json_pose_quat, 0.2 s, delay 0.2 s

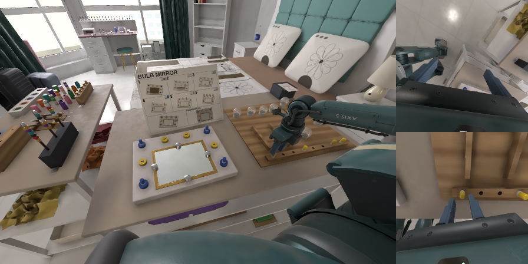R 326 -504 867, 3 0 -100, 1 -100 0, 31. L 311 322 1086, 1 0 -100, 100 7 1, 110. Base. Head -26 42. Camera 104 -37 1329, 67 -33 -67, -44 -90 0
{"right": {"position": [0.326, -0.504, 0.867], "rotation": [0.000, -1.000, -0.007, -0.014], "gripper": 0.031}, "left": {"position": [0.311, 0.322, 1.086], "rotation": [0.004, 0.681, 0.732, 0.001], "gripper": 0.110}, "base": [0.000, 0.000, 0.000], "head": [-0.456, 0.733]}

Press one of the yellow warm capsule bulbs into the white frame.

{"right": {"position": [0.328, -0.505, 0.834], "rotation": [0.002, -1.000, -0.003, -0.011]}}
